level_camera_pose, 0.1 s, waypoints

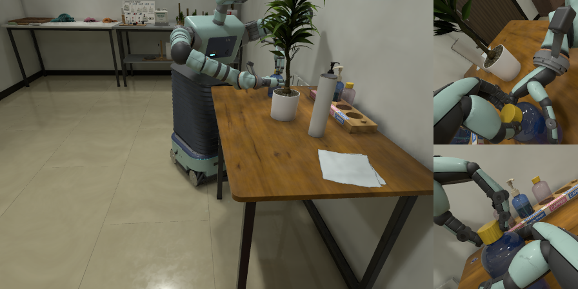R 299 375 1283, 55 21 81, 83 0 -56, 65, tips 15 1 104, 19 80 107, 5 76 106. L 291 325 1273, 0 100 -1, -8 1 100, 21, tips 13 -24 104, 20 -57 105, 5 -57 104. Base. Camera 1180, 1 49 87, 100 -2 0
R575594571555521581583500444065t500500500i500500500m500500500 L573581568500600499492501600021t500500500i500500500m500500500 B500500500

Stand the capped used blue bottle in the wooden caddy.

R574594570555521581583500444081t498491500i499509497m499509500 L573580568499600500492500600007t502480493i498513497m500510497
